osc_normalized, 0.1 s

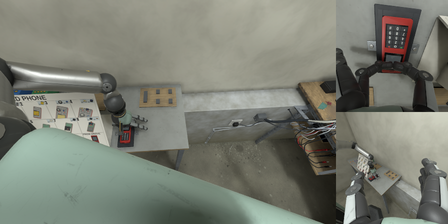R 399 -291 554, 42 90 -15, 91 -42 2, 126, tips 0 -75 145, 23 74 147, 0 74 147, -23 74 147. L 357 335 29, -1 3 -100, -39 92 3, 0, tips 0 10 129, 23 -103 129, 0 -5 130, -23 -103 129. Base. Head 19 60. Camera 116 21 753, 47 16 -87, 32 -95 0

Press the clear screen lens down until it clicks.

[0.000, 0.000, 0.000, 0.000, 0.000, 0.000, -1.00, 0.000, 0.000, 0.000, 0.000, 0.000, 0.000, 0.000, 0.000, 0.000, 0.000, 0.000, 0.000, -0.004, 0.002, -0.023, 0.000, 0.000, 0.000, 1.00, 0.000, 0.010, -0.001, 0.000, 0.017, 0.010, 0.000, 0.007, -0.004, 0.000, 0.017, 0.010, 0.000, 0.000, 0.000, 0.000, 0.000]
